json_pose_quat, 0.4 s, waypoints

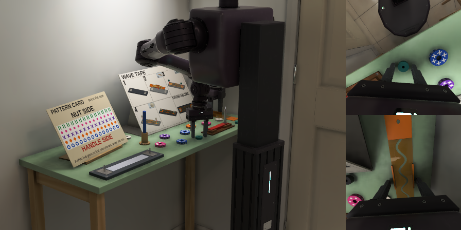R 532 -463 20, 0 1 -100, 16 -99 -1, 71. L 319 -131 19, 0 0 -100, 44 90 1, 45. Base. Camera -1259 1475 732, 71 -65 -27, -68 -74 0
{"right": {"position": [0.532, -0.463, 0.020], "rotation": [0.003, -0.997, -0.078, 0.002], "gripper": 0.071}, "left": {"position": [0.319, -0.131, 0.019], "rotation": [0.001, 0.223, 0.975, 0.002], "gripper": 0.045}, "base": [0.000, 0.000, 0.000]}

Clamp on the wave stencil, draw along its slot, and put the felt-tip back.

{"right": {"position": [0.532, -0.463, 0.014], "rotation": [0.001, -0.997, -0.076, -0.001], "gripper": 0.067}, "left": {"position": [0.320, -0.131, 0.014], "rotation": [0.003, 0.223, 0.975, 0.002], "gripper": 0.036}, "base": [0.000, 0.000, 0.001]}
